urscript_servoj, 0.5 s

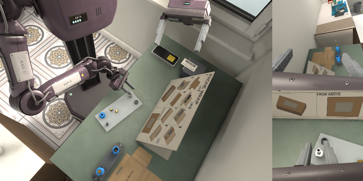R joints 47 20 -121 108 39 -61 -125, 339 99 91, 63 42 -66, 56 -83 1, 26. L joints 46 74 -2 136 -64 13 -99, 440 143 566, 58 -69 -42, -81 -43 -41, 110. Torso joints 801. Base. Camera 635 -167 974, -29 30 -91, 53 84 10
servoj([0.8280, 0.3475, -2.1033, 1.8862, 0.6767, -1.0599, -2.1832]) # right
rq_move(196) # right
servoj([0.8081, 1.2834, -0.0400, 2.3749, -1.1169, 0.2262, -1.7304]) # left
rq_move(0) # left
set_torso([0.801])
set_base([0.000, 0.000, 0.0000])

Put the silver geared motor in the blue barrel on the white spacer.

servoj([0.8112, 0.3413, -2.1081, 1.8478, 0.6701, -1.0313, -2.1678]) # right
rq_move(172) # right
servoj([0.8062, 1.2839, -0.0381, 2.3746, -1.1161, 0.2270, -1.7310]) # left
set_base([0.000, 0.000, 0.0001])
